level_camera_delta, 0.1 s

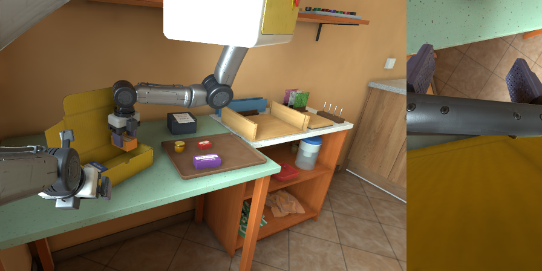R -256 393 776, -8 99 6, 57 0 82, 46. L -249 363 445, -8 76 64, 99 0 12, 94. Base. Camera 485, 3 42 91, 100 -6 0

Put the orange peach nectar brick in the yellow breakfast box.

R495528502500500500491 L500500500
